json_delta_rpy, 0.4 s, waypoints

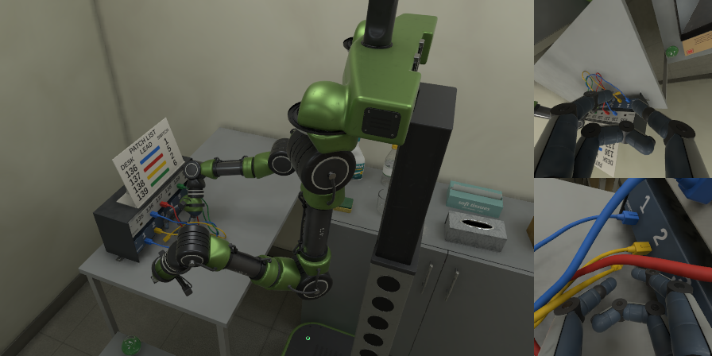R 660 46 939, 43 60 -68, 90 -18 41, 0, tips 0 -18 145, 12 20 147, -12 -21 97. L 432 340 1135, 35 -50 -79, 57 78 -24, 4, tips 0 21 145, 12 -23 147, -12 22 97. Base. Camera -89 918 1998, 31 -74 -60, -92 -39 0

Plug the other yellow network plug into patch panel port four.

{"right": {"position": {"x": 0.7, "y": 26.0, "z": -15.1}, "rotation": {"roll": 8.2, "pitch": 3.5, "yaw": -0.3}, "thumb": {"thumb_x": 0.0, "thumb_y": -0.5, "thumb_z": -0.1}, "index": {"index_x": 0.0, "index_y": -0.1, "index_z": -0.8}, "middle": {"middle_x": 0.0, "middle_y": 0.2, "middle_z": -0.4}}, "left": {"position": {"x": 0.2, "y": 0.1, "z": -0.1}, "thumb": {"thumb_x": 0.0, "thumb_y": 0.1, "thumb_z": 0.0}, "index": {"index_x": 0.0, "index_y": -0.3, "index_z": 0.1}, "middle": {"middle_x": 0.0, "middle_y": -0.7, "middle_z": 0.0}}, "base": {"forward": 0.2, "left": 0.0, "turn_left": 0.0}}
